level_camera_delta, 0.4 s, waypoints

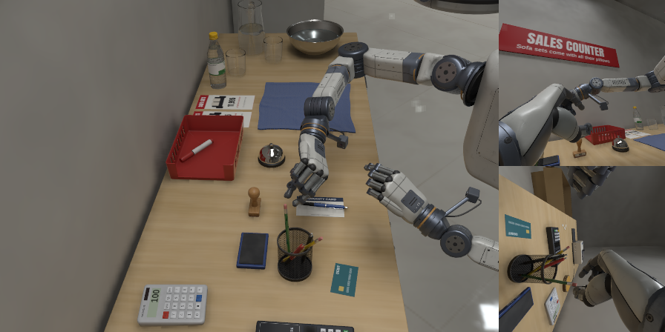R 59 701 758, -63 65 -42, 38 -21 -90, 10, tips 15 29 124, 15 65 125, 7 44 72, -10 41 64, -22 39 58. L 245 693 812, -49 26 83, 52 85 4, 17, tips 15 -24 124, 15 -70 125, 7 -43 74, -10 -40 66, -22 -39 60. Camera 888, -3 63 78, 100 5 0

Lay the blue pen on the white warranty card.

R508486474526501484501t500500500i500500500m499500502r500499502l501500501 L500500500500500500499t500500500i500500500m500500500r500500499l500500499
